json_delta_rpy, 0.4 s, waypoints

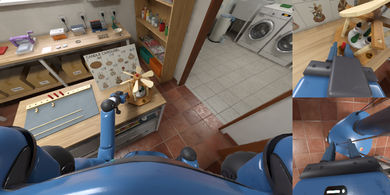R 82 -215 667, -35 1 -94, -58 79 22, 40. L 549 181 876, 81 -16 -57, -19 -98 1, 26. Base. Camera 102 2 1465, 58 2 -82, 3 -100 0

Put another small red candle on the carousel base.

{"right": {"position": {"x": 0.2, "y": 0.0, "z": 0.0}}, "left": {"position": {"x": -4.0, "y": 138.1, "z": 13.0}, "rotation": {"roll": -0.9, "pitch": -0.7, "yaw": 27.5}}, "base": {"forward": 0.0, "left": 0.1, "turn_left": 0.0}}
